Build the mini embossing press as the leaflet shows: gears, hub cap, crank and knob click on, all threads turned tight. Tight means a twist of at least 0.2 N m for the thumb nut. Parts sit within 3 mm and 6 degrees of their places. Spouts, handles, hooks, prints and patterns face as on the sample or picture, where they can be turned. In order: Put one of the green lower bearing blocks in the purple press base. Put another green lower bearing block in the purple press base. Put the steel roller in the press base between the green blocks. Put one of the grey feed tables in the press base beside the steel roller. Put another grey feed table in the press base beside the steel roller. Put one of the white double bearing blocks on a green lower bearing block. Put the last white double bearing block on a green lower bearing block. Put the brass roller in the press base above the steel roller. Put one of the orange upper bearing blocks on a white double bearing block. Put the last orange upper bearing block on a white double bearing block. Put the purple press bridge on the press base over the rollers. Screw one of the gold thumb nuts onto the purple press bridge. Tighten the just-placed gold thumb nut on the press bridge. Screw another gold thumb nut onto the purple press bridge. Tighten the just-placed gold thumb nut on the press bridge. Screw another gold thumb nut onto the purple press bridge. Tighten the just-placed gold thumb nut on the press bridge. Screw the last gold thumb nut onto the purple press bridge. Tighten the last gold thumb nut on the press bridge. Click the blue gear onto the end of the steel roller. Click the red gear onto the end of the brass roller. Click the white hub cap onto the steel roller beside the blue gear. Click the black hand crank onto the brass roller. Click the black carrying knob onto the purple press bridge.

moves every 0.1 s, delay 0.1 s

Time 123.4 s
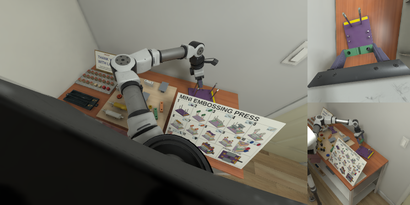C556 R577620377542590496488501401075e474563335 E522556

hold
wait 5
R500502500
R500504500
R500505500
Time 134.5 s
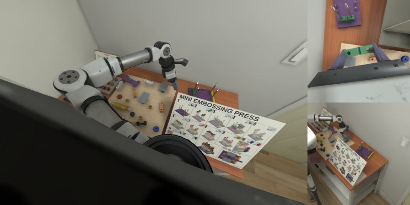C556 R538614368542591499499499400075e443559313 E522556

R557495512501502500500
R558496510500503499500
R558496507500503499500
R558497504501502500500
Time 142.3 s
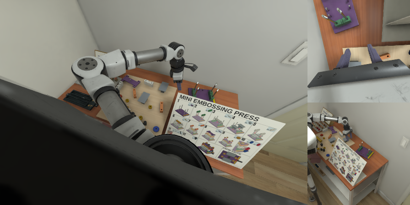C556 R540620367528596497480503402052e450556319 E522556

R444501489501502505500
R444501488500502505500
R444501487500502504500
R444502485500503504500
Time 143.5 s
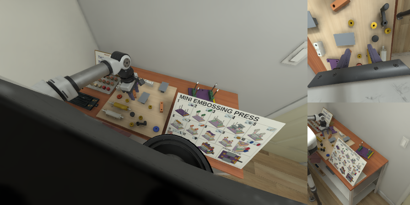C556 R471622349511599499470502405052e422553271 E522556

R447513483501502504500
R449520483500502504500
R452526483500502504500
R459529485500502504500e500498483
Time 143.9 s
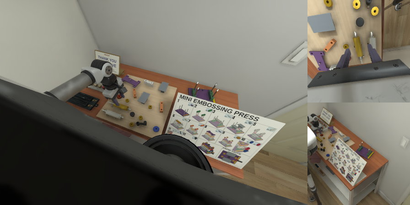C556 R449627342505600500467501405052e420555257 E522556

R466530487501502504500e503484490
R475524490e505478498
R484516493500501502500
R493508497
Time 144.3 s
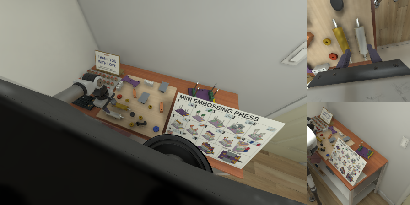C556 R434639336501600500465500406052e421552252 E522556

hold
hold
hold
hold
R500507499
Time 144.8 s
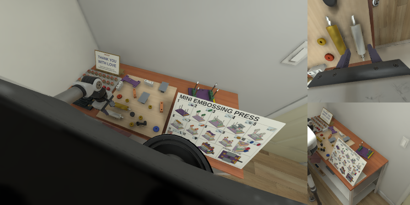C556 R433641335500600500464500407052e421551252 E522556

R500515498500499500500
R501520498
R501520498
R500518499
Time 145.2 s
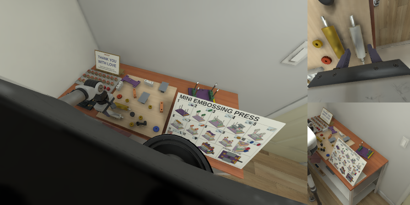C556 R433647335500600500465500406052e420554253 E522556

R500515500
R500509500
hold
hold
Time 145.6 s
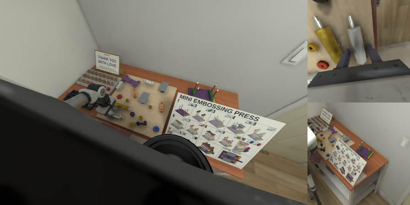C556 R433652335500600500465500406052e420557254 E522556

R500500500500500500467
hold
hold
hold
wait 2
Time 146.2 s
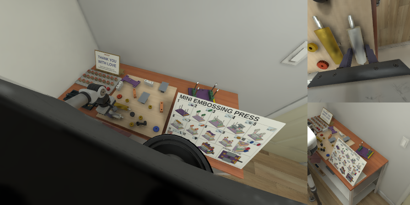C556 R433652335500600500465500406033e420557254 E522556

hold
hold
R500492500
R502483501501498500500
R510476504501492500500
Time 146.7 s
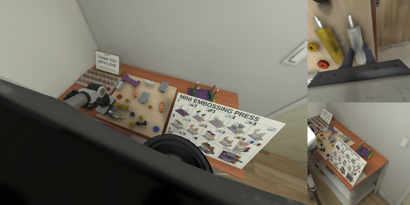C556 R433650334500600500465500406032e420557254 E522556

R520474507500486500500
R526475510499482500500
R528477511500481500500
R527477510500480500500
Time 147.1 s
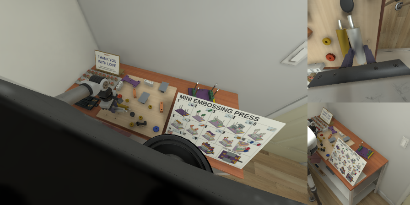C556 R441641338499600500485500401032e421550256 E522556

R527477510500480500500
R527478511500480500500e503493513
R528479511500481500500e500503512
R528479510500481499500e501501512
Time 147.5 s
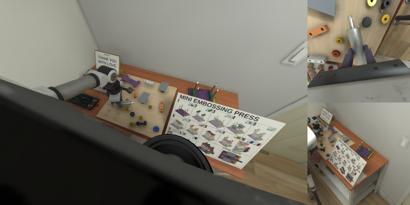C556 R452632342499600500514500401032e423545262 E522556

R528480510500480499500e504495515
R529482511500480500500e502502517
R529483511500480500500e502504518
R529485511500480500500
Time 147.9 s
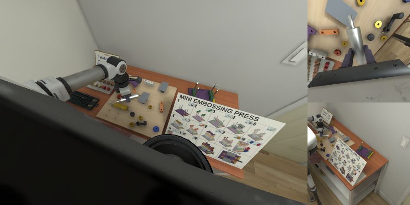C556 R464625347499600500541500409032e424545268 E522556

R530486511500480500500
R531488511501481500500e508495523
R531490511501481500500e505507523
R531492511500480500500e507507526
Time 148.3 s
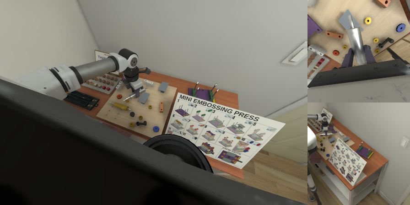C556 R476620351499600500564501424032e427544277 E522556

R532493512500480500500
R533494512500480500500
R533496511501480499500
R533497511501480499500e513506528
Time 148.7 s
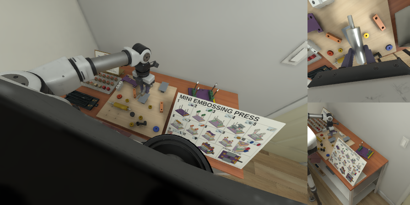C556 R490617356499600500584501445032e431544288 E522556

R534498511500481500500e512512529
R535498511500481500500
R534499511500480500500
R534498510501480500500
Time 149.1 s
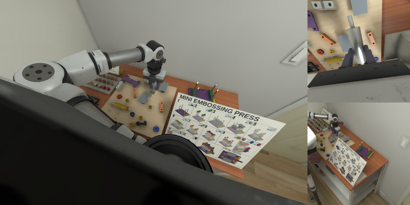C556 R504617361500600500595500470032e437546300 E522556

R534499509501480500500
R535498509501480500500
R535498508500480500500
R535498507500480500500
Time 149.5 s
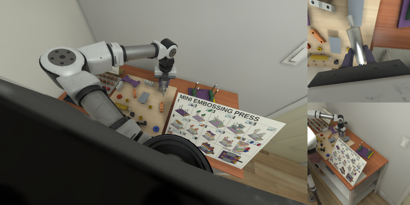C556 R518617365500600501600500499032e446543310 E522556

R535499507500481499500e522507523
R535499506501481499500e521514523
R535499505501480500500e523511522
R536499505500480500500e528501520
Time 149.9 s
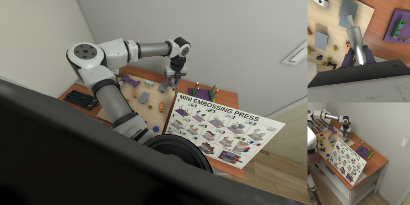C556 R533617368500600501596500526032e455545320 E522556

R536498504500480500500
R536498504501480500500
R535498504501480500500
R535499504500480500500
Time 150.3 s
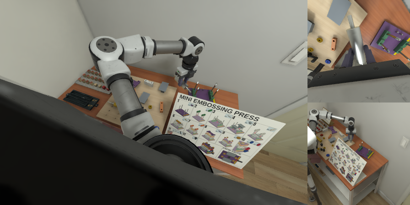C556 R548617370500600501585500553032e467545328 E522556

R536500504500481500500
R536500503501481500500
R535500503501480500500
R535499503500480500500
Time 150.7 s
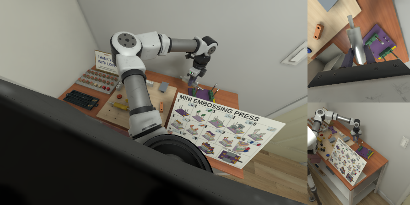C556 R562618371500600501567500574032e480544333 E522556

R536500504500480500500
R536501504501481500500
R536501504501481500500
R535501504500480499500
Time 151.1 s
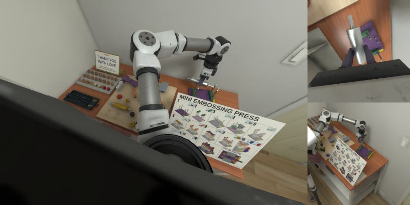C556 R577618373500600501543499590032e494545337 E522556

R535502504500480499500
R532507504501482500500
R528513503501485500500
R516523501500491500500
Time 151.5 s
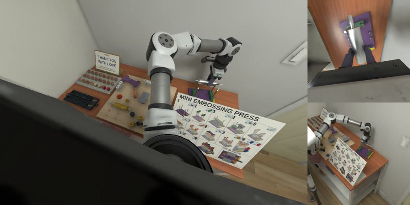C556 R591621375500600501517499598032e508547339 E522556

R505531500
R499536500e504513503
R500535500e505514503
R500528500
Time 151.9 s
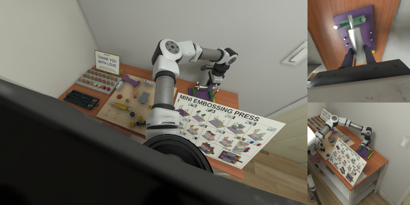C556 R594634375500600501512499599032e513553340 E522556

R500519500
R499508500
R499502500
hold
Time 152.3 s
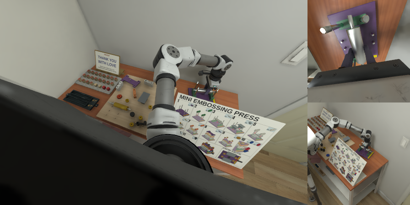C556 R594642375500600501512499599032e515557341 E522556

hold
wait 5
R501502499
R501505498
R501506498500500501500
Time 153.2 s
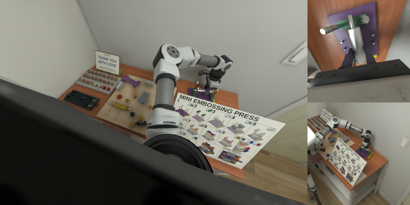C556 R594642375500600501512499599032e515558341 E522556

R500504499
R500504500
R500504500
R501505500
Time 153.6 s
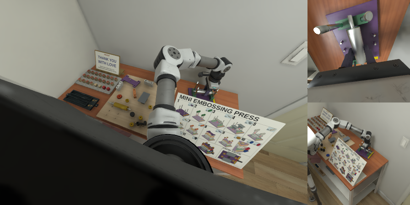C556 R594645375500600501512499599032e515559341 E522556

R500505500
R500503500
hold
hold
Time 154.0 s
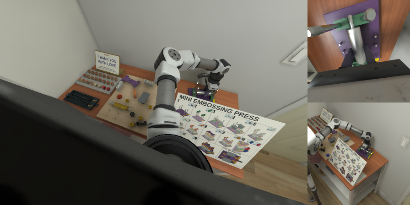C556 R594647375500600501512499599032e516560341 E522556

R500500500500500500510
hold
hold
hold
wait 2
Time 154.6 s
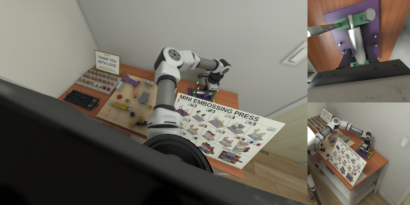C556 R594647375500600501512499599042e516560341 E522556

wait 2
R500492500
R500483500
R500474500
R499469499
R499466500
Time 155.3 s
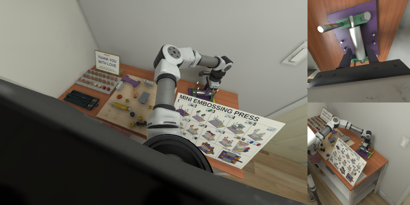C556 R594641375500600501512499599042e515557341 E522556

R500466500500500500540
R499466501500500500540
R495468501500500500540
R480476504499501500540
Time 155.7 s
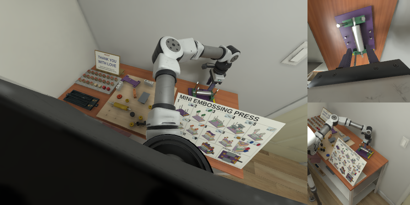C556 R594627375500600501512499599048e514550339 E522556

R464486508499503500540
R451493511500504500534
R446495511500505500500
R445496511500505500500
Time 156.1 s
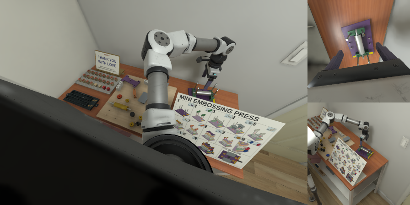C556 R581620377500600501516499599105e502545338 E522556

R445498511499505500500
R445499511499505500500
R445500511500505500500
R446501512500505500500
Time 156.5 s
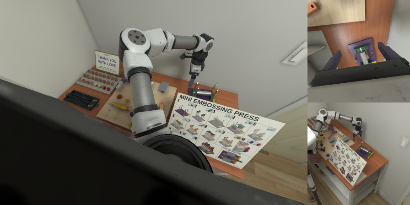C556 R558619382500600500523500597110e484543334 E522556

R446503512500505500500
R448512511500505500500
R452522509500505500500e471515491
R459530508499505501500
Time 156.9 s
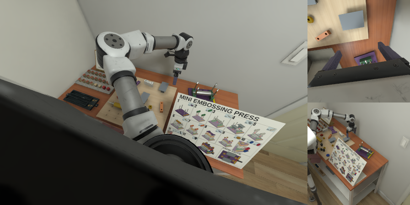C556 R536621387501600501530499595110e470543328 E522556

R467532507500504501500
R477526505500503500500
R486517502500502500500
R493509501
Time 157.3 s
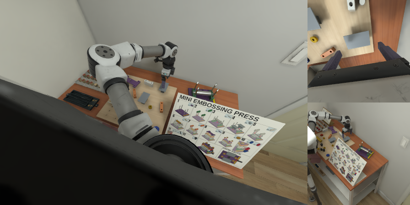C556 R522633389500600500536500593110e462551326 E522556

hold
hold
hold
hold
R501507500
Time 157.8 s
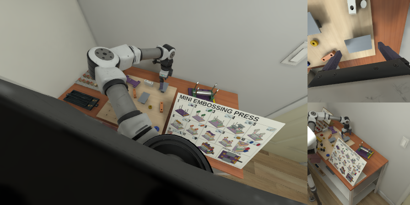C556 R520635389500600500536500593110e461552326 E522556

R501515499
R501520499
R500520500
R500518500
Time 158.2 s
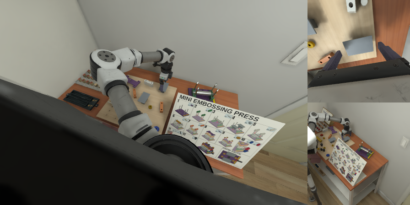C556 R521641389500600500536500593110e462554327 E522556

R500515500
R500509500
hold
hold
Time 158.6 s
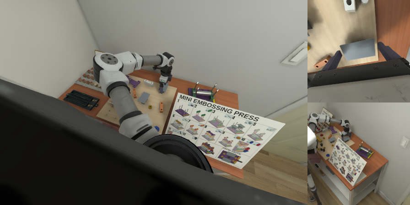C556 R520646389500600500536500593110e462558328 E522556

R500499500500500500466
hold
hold
hold
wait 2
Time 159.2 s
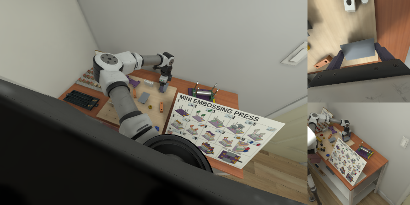C556 R520646389500600500536500593090e462558328 E522556

hold
hold
R500492499
R502485497500501500500
R510479486500506500500
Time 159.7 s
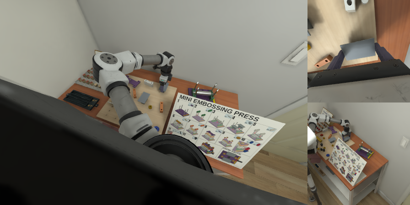C556 R521644389500600500536500593089e462557328 E522556

R519479474500512500500
R527481468500516500500
R530486467500518499500
R531491467500519499500
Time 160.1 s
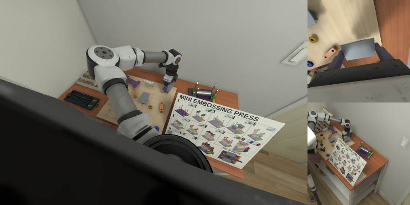C556 R529636379500600500552500585089e462551326 E522556

R530495468500519500500
R530497469499519500500
R531499471499519500500
R532500473500519500500
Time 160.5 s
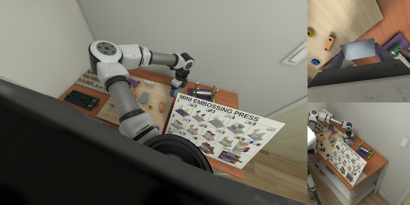C556 R542634366500600500573500568089e465548327 E522556

R533500474500519500500
R535499476500519499500
R536500477500519499500e523507512
R537500480500519500500
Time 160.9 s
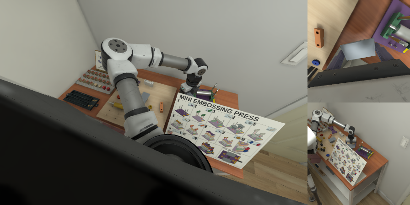C556 R556634356500600500589499546089e472548331 E522556

R538500482500519500500
R538500486500519500500
R538501491500519499500
R539502502500519499500
